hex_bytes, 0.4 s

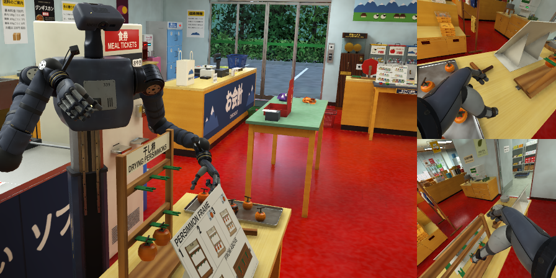R -332 248 1252, 78 62 -5, 0 -8 -100, 96, tips 15 -12 123, 21 106 124, 4 106 125, -13 107 122, -28 104 102. L -5 640 1622, -39 71 -58, -86 -6 50, 71, tips 15 -4 124, 24 -90 125, 6 -89 125, -10 -40 66, -21 -39 59. Base. Camera 771, 1 25 97, 100 -3 0

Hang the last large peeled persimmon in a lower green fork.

80080080080080080000080080080080080080080080080080080080080080080041E9B65EE9FE8E9671440800800800800800800800800800800800800800800800800800800
